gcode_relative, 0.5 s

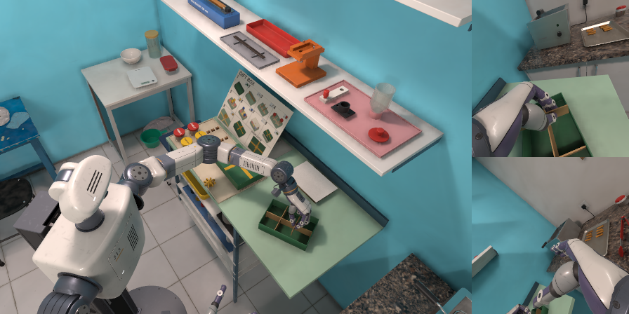R 501 -83 269, 50 86 3, 86 -50 8, 96, tips 15 -12 123, 21 106 124, 4 106 125, -13 107 122, -28 104 102. L 648 323 86, -5 -31 -95, -96 27 -3, 0, tips 15 -40 124, 24 -53 125, 7 -54 125, -10 -42 58, -22 -42 52. Camera 562 -422 1248, -14 66 -74, 98 22 1

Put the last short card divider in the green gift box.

T2 G91 G1 X0.1 Y-0.6 Z-10.4 A-0.5 B-1.3 C0.6 S0.0
